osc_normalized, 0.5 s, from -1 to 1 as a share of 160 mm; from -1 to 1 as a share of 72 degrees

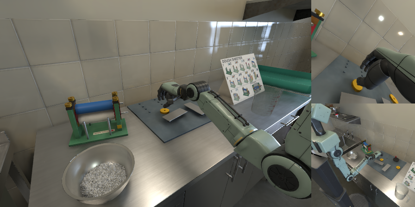R 623 -220 96, 47 -19 -86, 77 -38 51, 32, tips 20 31 148, 27 82 150, 6 81 150, -16 82 146. Base. Camera 209 378 448, 55 -71 -45, -79 -61 -2

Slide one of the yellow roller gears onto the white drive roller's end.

[0.091, -0.118, -0.099, 0.102, 0.191, -0.072, -0.09, -0.001, -0.088, 0.000, 0.000, 0.082, 0.000, 0.000, 0.081, 0.000, 0.000, 0.082, 0.000, 0.000, 0.000, 0.000]
